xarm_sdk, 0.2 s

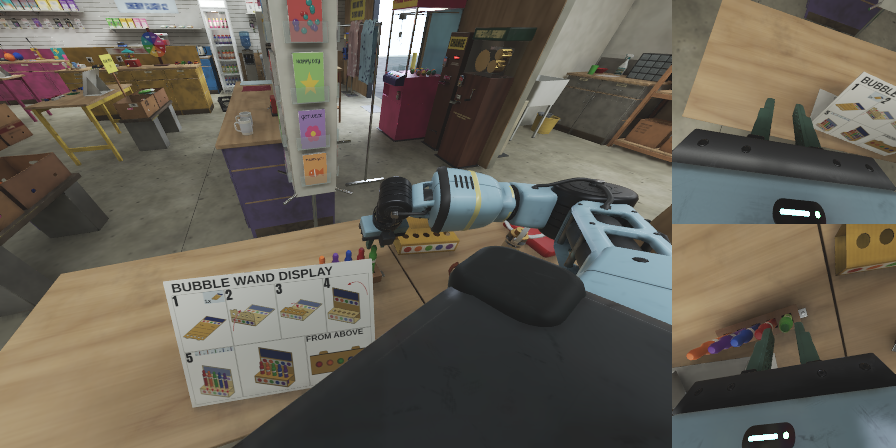R 439 -388 171, 27 -12 -95, -39 -92 0, 30. L 429 319 359, 59 -16 -79, -26 -97 1, 27. Base. Head -33 41. Camera 123 -46 638, 63 -41 -66, -55 -84 0
right.set_servo_cartesian([439.1, -387.6, 170.8, 179.7, -17.5, -22.7])
right.set_gripper_position(231)
left.set_servo_cartesian([428.7, 318.6, 359.3, 179.6, -37.7, -14.7])
left.set_gripper_position(209)
base.move(0.0, 0.0, 0.0)
head.move(-33.1, 41.0)

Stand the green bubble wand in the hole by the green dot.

right.set_servo_cartesian([445.2, -391.9, 151.5, 179.8, -17.6, -22.7])
left.set_servo_cartesian([429.3, 318.0, 359.1, 179.6, -37.6, -14.7])
base.move(0.0, 0.1, 0.0)
